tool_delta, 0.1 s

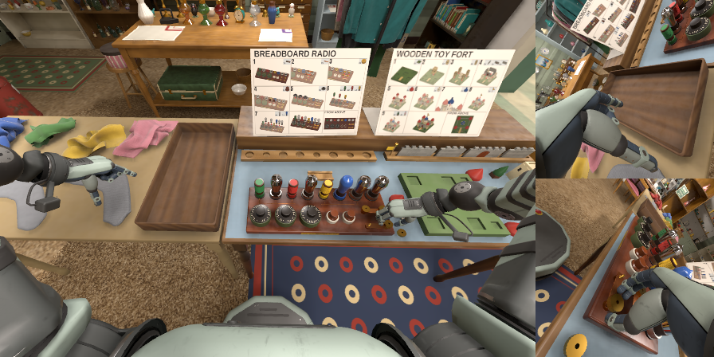R 378 583 263, -1 100 1, -97 -1 23, 33, tips 12 17 104, 20 62 105, 6 62 105, -8 34 55. L -374 421 283, 0 100 0, -52 0 -86, 61, tips 12 11 103, 13 -89 104, 5 -36 62, -9 -34 55. Base. Camera 1396, 0 80 59, 100 -1 0

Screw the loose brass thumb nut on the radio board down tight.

R501502500500500446501t500500500i500500500m499500500r500500500 L500500500500500500501t500500500i500499500m500500500r500500500 B500500500
